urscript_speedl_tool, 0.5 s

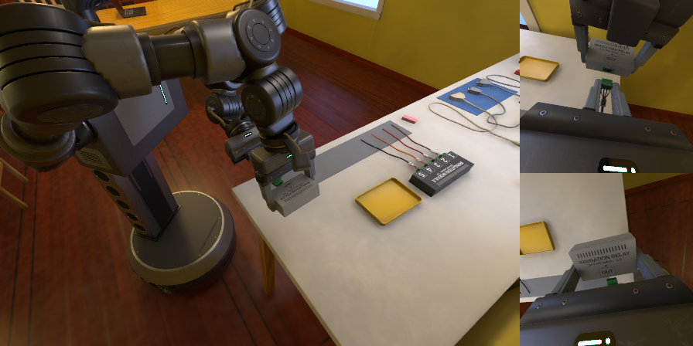R 46 401 326, 18 98 -13, -84 8 -54, 90. L 11 408 380, 53 40 -74, -83 9 -55, 19. Camera 556, -3 72 69, 100 5 0

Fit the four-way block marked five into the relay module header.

speedl(in_tool([0.001, 0.000, 0.001, 0.00, 0.01, -0.01]), a=5) # right
rq_move(70) # right
speedl(in_tool([0.014, 0.001, 0.018, 0.00, 0.00, 0.00]), a=5) # left
rq_move(255) # left
